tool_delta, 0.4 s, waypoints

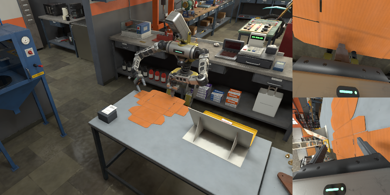R -65 967 1599, 36 49 -80, -48 83 29, 96. L 227 1061 1598, 0 100 0, -80 0 60, 0. Base. Camera 1883, -2 56 83, 100 3 0

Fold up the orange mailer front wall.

R541504512531507508496 L500500501500500500501 B500500500
